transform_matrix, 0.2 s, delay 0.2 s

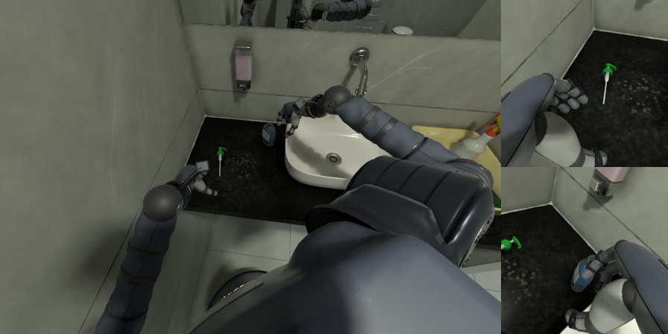R 448 -455 966, 12 26 -96, 97 -25 5, 29, tips 15 16 124, 16 77 125, 6 43 74, -10 40 66, -21 39 60. L 433 -126 938, -7 -50 -86, -100 9 4, 69, tips 15 -6 125, 21 -89 126, 4 -90 125, -12 -91 122, -28 -92 108. Camera 107 -44 1465, 46 -35 -82, -61 -79 0
right matrix: 0.230 0.966 0.119 0.448 0.931 -0.254 0.262 -0.455 0.284 0.051 -0.958 0.966; gripper: 0.029; thumb: 0.015 0.016 0.124; index: 0.016 0.077 0.125; middle: 0.006 0.043 0.074; ring: -0.010 0.040 0.066; little: -0.021 0.039 0.060
left matrix: -0.057 -0.996 -0.074 0.433 -0.863 0.086 -0.498 -0.126 0.503 0.036 -0.864 0.938; gripper: 0.069; thumb: 0.015 -0.006 0.125; index: 0.021 -0.089 0.126; middle: 0.004 -0.090 0.125; ring: -0.012 -0.091 0.122; little: -0.028 -0.092 0.108

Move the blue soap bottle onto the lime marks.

right matrix: 0.328 0.922 0.205 0.483 0.841 -0.383 0.381 -0.483 0.430 0.047 -0.902 0.946; gripper: 0.032; thumb: 0.015 0.014 0.124; index: 0.015 0.079 0.125; middle: 0.006 0.043 0.075; ring: -0.010 0.040 0.067
left matrix: -0.070 -0.990 -0.123 0.430 -0.681 0.137 -0.720 -0.167 0.729 0.034 -0.683 0.915; gripper: 0.072; thumb: 0.015 -0.003 0.125; index: 0.021 -0.090 0.126; little: -0.028 -0.093 0.108
